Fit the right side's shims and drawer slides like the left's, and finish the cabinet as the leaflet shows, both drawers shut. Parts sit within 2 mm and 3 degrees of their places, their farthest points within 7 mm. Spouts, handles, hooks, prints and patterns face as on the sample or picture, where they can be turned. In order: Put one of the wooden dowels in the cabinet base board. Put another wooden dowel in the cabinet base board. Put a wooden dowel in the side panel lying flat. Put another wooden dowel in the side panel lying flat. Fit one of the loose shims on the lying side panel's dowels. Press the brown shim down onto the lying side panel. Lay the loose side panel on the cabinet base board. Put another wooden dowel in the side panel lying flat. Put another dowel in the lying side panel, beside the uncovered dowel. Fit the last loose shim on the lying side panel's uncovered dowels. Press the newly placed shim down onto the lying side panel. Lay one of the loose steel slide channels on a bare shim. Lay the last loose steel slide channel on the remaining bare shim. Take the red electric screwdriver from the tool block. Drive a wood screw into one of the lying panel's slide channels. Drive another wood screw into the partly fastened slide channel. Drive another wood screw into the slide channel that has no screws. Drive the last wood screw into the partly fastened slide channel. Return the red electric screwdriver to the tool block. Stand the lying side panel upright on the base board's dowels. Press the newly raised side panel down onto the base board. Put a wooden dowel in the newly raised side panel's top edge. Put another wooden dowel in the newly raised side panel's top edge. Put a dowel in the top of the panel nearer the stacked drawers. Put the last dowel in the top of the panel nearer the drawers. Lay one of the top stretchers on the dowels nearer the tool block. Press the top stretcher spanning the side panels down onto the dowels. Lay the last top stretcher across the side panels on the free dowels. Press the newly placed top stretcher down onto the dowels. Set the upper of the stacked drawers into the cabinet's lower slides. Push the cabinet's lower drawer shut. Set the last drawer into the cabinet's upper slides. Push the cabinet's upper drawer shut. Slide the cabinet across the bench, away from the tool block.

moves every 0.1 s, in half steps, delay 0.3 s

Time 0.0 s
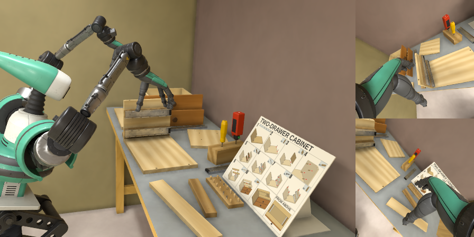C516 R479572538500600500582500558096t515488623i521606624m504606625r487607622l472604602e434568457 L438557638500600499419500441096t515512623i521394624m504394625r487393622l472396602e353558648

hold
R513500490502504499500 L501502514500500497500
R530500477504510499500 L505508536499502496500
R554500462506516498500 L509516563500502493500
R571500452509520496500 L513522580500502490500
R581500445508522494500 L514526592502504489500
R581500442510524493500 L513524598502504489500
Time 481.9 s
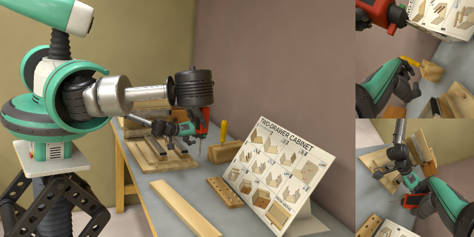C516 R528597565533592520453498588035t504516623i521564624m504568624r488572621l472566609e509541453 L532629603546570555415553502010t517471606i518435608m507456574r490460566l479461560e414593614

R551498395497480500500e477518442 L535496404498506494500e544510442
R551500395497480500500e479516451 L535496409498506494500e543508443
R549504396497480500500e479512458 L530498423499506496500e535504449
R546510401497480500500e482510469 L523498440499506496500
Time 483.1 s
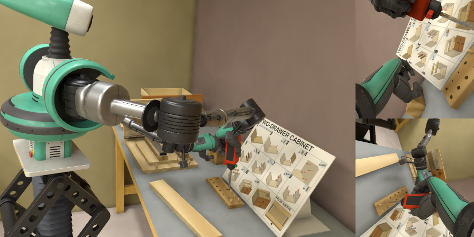C516 R548608520526593528428499569035t502516623i521564624m504568624r488572621l471567609e501551433 L546628567555568550420559507010t517471606i518435608m507456574r490460566l479461560e430596594

hold
R500496500
hold
R500494500
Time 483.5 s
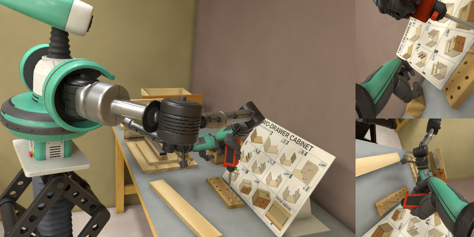C516 R548608520526593528428500569035t502516623i521564624m504568624r488572621l471567609e501551433 L546628567555567550420559507010t517471606i518435608m507456574r490460566l479461560e430596594

hold
R498496501
hold
hold
R509502496502500506500
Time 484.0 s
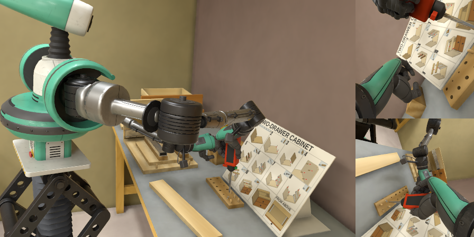C516 R548608520526593528428500569035t502516623i521564624m504568624r488572621l471567609e501551433 L546628567555567550420559507010t517471606i518435608m507456574r490460566l479461560e430596594

R518504491505500514500
R524508489508500517500
R523508490508500517500
R523508490508500517500
R522506489508500517500
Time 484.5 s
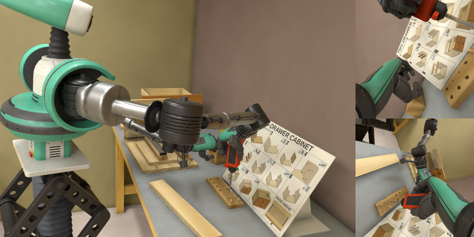C516 R551609519519593531428492569035t502516623i521564624m504568624r488572621l471567609e503552435 L546628567555567550420559507010t517471606i518435608m507456574r490460566l479461560e430596594

R520506490506500515500i499479491l501499500
R517504492507500512500
R511502494503500508500
hold
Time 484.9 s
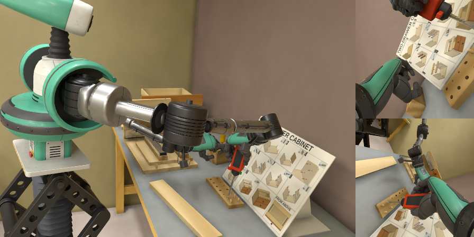C516 R556611517507593536430479568035t502516623i521564624m504568624r488572621l471567609e505555441 L546628567555567550420559507010t517471606i518435608m507456574r490460566l479461560e430596594

hold
hold
hold
R498498501
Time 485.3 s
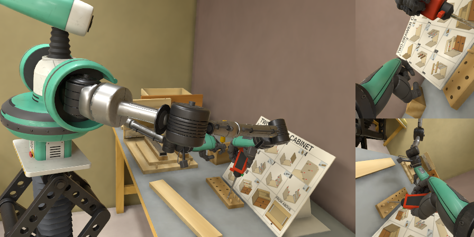C516 R557611517504593537430476568035t502516623i520564624m504568624r488572621l471567609e506556443 L546628567555567550420559507010t517471606i518435608m507456574r490460566l479461560e430596594

R500500503
hold
hold
hold
hold
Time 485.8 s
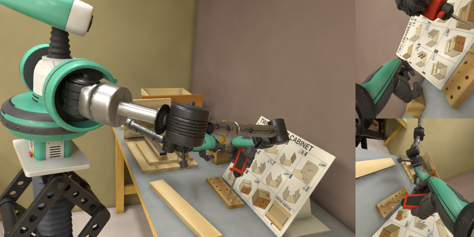C516 R557612517504593537430476568035t502516623i520564624m504568624r488572621l471567609e506557443 L546628567555567550420559507010t517471606i518435608m507456574r490460566l479461560e430596594

hold
R499498498
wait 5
R498498501
R498500501
R497502500
R497502500
hold
hold
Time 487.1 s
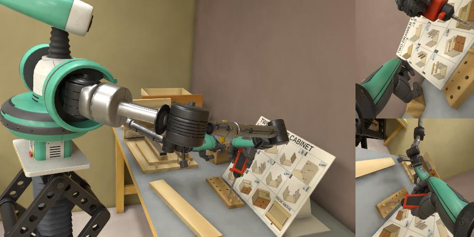C516 R557612517504593537430476568035t502516623i520564624m504568624r488572621l471567609e506557443 L546628567555567550420559507010t517471606i518435608m507456574r490460566l479461560e430596594

hold
R498502501
hold
R497504500501500502500
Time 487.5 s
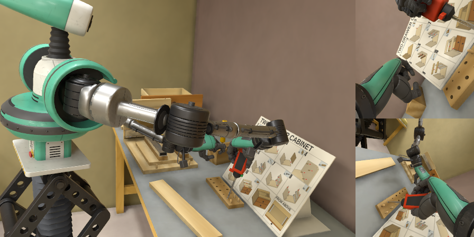C516 R557612517504593537430476568035t501516623i520563624m504568624r488572621l471568609e506557443 L546628567555567550420559508010t517471606i518435608m507456574r490460566l479461560e430596594

hold
hold
R498502501
R498502501500500500500
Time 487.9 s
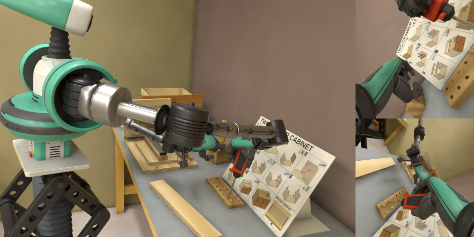C516 R557612517504592538431475568035t501516623i520563624m504568624r488572621l471568609e506557443 L546628567555567550420559508010t517471606i518435608m507456574r490460566l479461560e430596594

hold
Rt507547483l500498500
hold
hold
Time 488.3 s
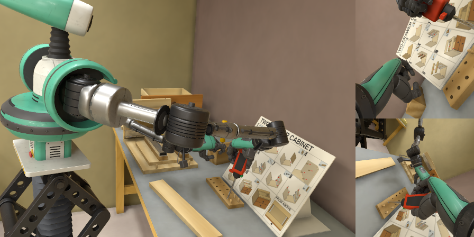C516 R557613517504593538431476568035t501516623i520563624m504568624r488572621l471568609e506557443 L546628567555567550420559507010t517471606i518435608m507456574r490460566l479461560e430596594

R501498502
R500494500r500495499l501497500
R500490500
R502486499
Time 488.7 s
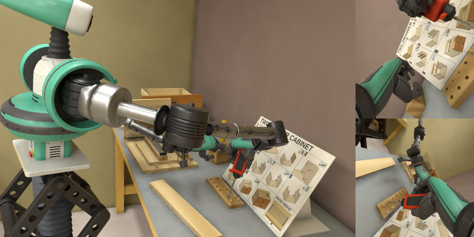C516 R557613517504592538431476568035t501516623i520563624m504568624r488572621l470567609e506557443 L546628567555567550420559507010t517471606i518435608m507456574r490460566l479461560e430596594

R504482499
R503480500
R500480500
R500482500
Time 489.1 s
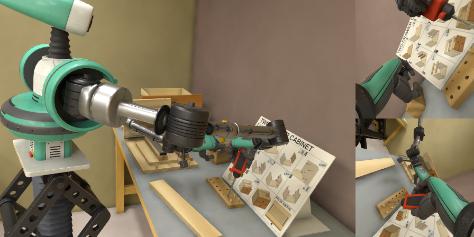C516 R557611517504593538431475568035t501516623i520563624m504568624r488572621l470567609e506557443 L546628567555567550420559507010t517471606i518435608m507456574r490460566l479461560e430596594

hold
R500494500
R499496498
hold
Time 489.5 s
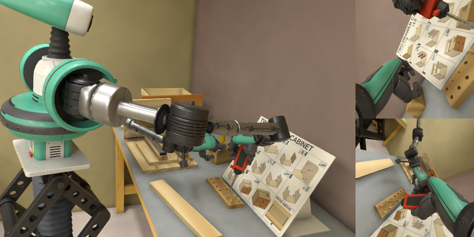C516 R557608517504593538431475568035t501516623i520563624m504568624r488572621l470567609e506556443 L546628567555567550420559507010t517471606i518435608m507456574r490460566l479461560e430596594

L500496500
L498478501
L497458500
Rl502498500 L497436500
L499422498
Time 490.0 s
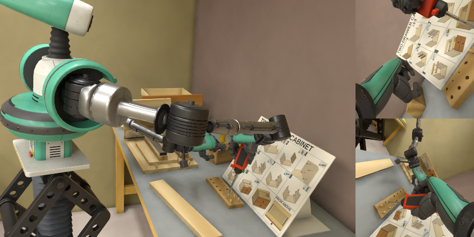C516 R557608517504593538431475568035t501516623i520563624m504568624r488572621l470567609e506556443 L546627567555567550420559508010t517471606i518435608m507456574r490460566l479461560e430595594

L500412500e514476522
Re502496499 L500408500e517472522
L498410501
L498412501
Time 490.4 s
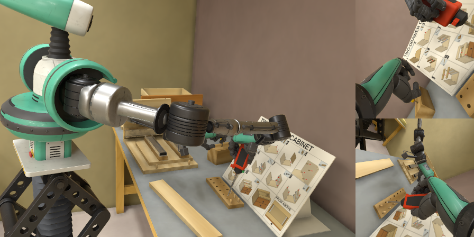C516 R557608517504592538431475568035t501516623i520563624m504568624r488572621l471567609e506556443 L546612567555568549420559507010t517471606i518435608m507456574r490460566l479461560e431592598

L498430501
L499446498
L499468498
L499488498
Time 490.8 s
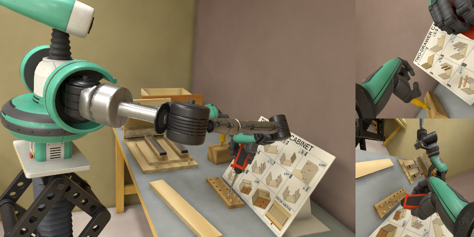C516 R557608517504593538431475568035t501516623i520563624m504568624r488572621l471567609e506555443 L546595567555568549420559508010t517471606i518435608m507456574r490460566l479461560e434587601

hold
hold
R494478509498498497500
R486460521498494494500
R474444542496490488500
